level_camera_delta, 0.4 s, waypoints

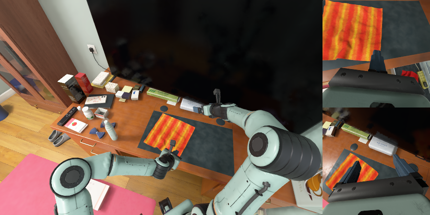R 246 597 508, -18 69 70, 97 0 25, 94. L 83 729 286, 40 73 56, 81 0 -58, 0. Camera 803, 0 76 65, 100 0 0

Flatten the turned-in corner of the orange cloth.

R500500500 L503543527504500497500
